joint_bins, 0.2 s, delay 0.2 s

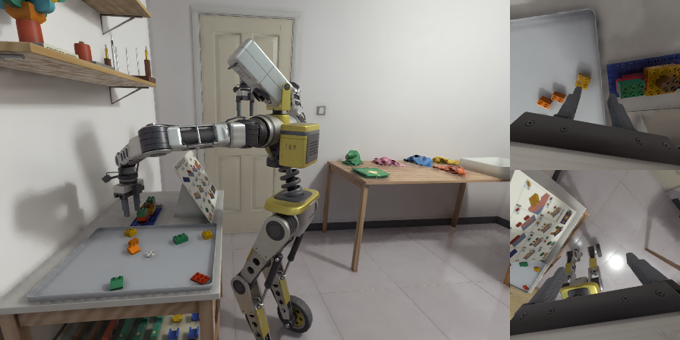R joints 148 46 -112 103 -47 103 -125, 345 -205 466, 0 0 -100, 0 -100 0, 110. L joints 89 67 -109 83 -88 70 35, 449 434 96, 0 0 -100, 33 -95 0, 48. Torso joints 419. Base. Camera -447 936 503, 52 -82 -25, -84 -54 1

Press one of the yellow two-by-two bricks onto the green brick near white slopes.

128 128 128 128 128 128 128 255 120 127 127 122 129 120 116 112 128 128 128 128
